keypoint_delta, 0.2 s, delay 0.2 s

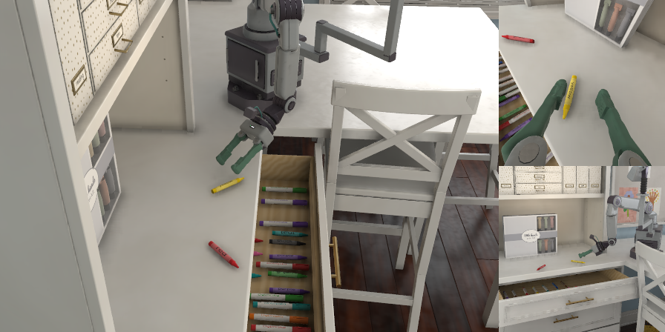R -47 784 1168, -65 50 -58, -62 11 78, 50. Camera 1727, 0 56 83, 100 0 0

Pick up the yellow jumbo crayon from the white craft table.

R512510495505501501512497481
